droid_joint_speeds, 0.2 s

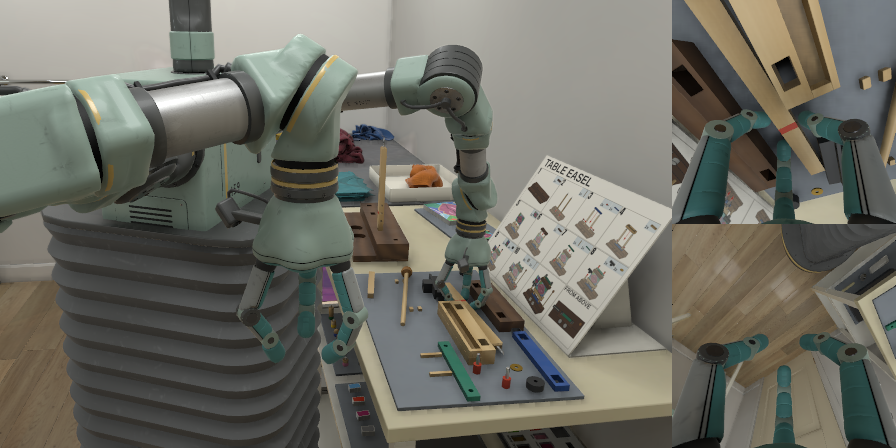R joints 126 75 -109 133 147 -118 52, 320 -348 278, 0 0 -100, 70 71 0, 42, tips 0 -29 147, 25 15 146, -25 15 146. L joints 105 -12 147 104 -85 -41 -44, 451 313 22, 0 0 -100, -89 -45 0, 36, tips 0 27 146, 22 -13 146, -22 -13 146. Torso joints 391. Base. Camera 478 -814 571, -25 91 -33, 96 27 2

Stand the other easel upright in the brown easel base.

[0.00, 0.00, 0.00, 0.00, 0.00, 0.00, 0.00, 0.71, 0.000, 0.000, 0.000, 0.000, 0.000, 0.000, 0.000, 0.000, 0.000, 0.00, -0.03, 0.01, -0.01, -0.02, 0.00, 0.06, 0.74, 0.000, 0.000, 0.000, 0.000, 0.000, 0.000, 0.000, 0.000, 0.000, 0.000, 0.000, 0.000, 0.00]
